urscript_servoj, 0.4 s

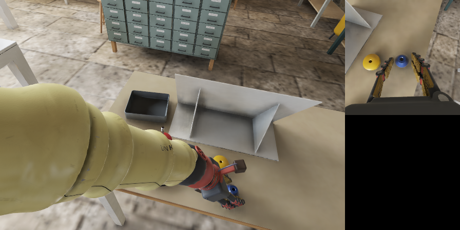R joints 52 37 44 62 -80 17 -78, 466 -674 35, 11 -60 -79, -98 -19 0, 57. Torso joints 257. Camera 255 -461 604, 67 -4 -74, 1 -100 6
servoj([0.9000, 0.6400, 0.7695, 1.0804, -1.3977, 0.2915, -1.3583])
rq_move(145)
set_torso([0.257])

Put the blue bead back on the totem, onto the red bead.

servoj([0.8997, 0.6411, 0.7671, 1.0818, -1.3956, 0.2917, -1.3604])
rq_move(191)
